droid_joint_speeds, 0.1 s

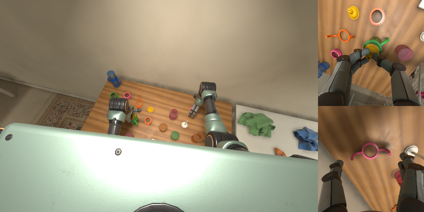R joints 19 -3 62 -3 -81 -154, 509 -208 78, 0 0 -100, -91 42 0, 126, tips 0 -76 145, 12 74 147, -12 74 147. L joints -16 -6 113 -5 -86 4, 365 216 142, 17 0 -99, -98 -11 -17, 4, tips 0 11 145, 12 -10 147, -12 -11 147. Torso joints 931. Base. Camera 112 7 875, 42 5 -91, 12 -99 0

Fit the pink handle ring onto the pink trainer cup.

[0.03, 0.00, -0.05, 0.00, 0.01, 0.00, 0.00, 0.000, 0.000, 0.000, 0.000, 0.000, 0.000, 0.000, 0.000, 0.000, 0.02, 0.02, -0.10, 0.02, 0.08, 0.02, 1.00, 0.000, 0.020, 0.010, 0.000, 0.000, 0.000, 0.000, -0.011, 0.001, -0.001, 0.000, 0.000, 0.00]
